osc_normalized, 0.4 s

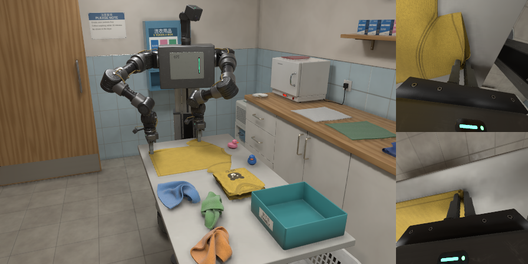R 433 -232 814, 1 0 -100, -97 -24 -1, 10. L 265 57 814, 1 0 -100, -97 -24 -1, 11. Base. Camera 2124 -52 1533, -94 5 -34, 6 100 -2

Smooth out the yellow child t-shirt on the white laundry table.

[0.033, 0.011, 0.000, 0.001, 0.011, 0.000, 0.90, 0.033, 0.009, 0.000, 0.010, 0.005, -0.001, 0.92, 0.000, 0.000, 0.000]
